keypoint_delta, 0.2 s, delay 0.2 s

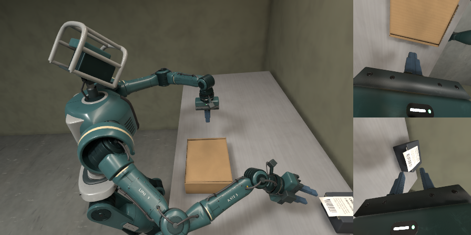R 380 694 467, 88 48 -7, 48 -88 -3, 40. L 87 640 905, 0 100 1, -100 0 9, 0. Base. Camera 828, -6 56 83, 99 11 0

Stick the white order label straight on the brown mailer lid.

R536561498521474499507468500 L500500500496500501504500500 B500500500
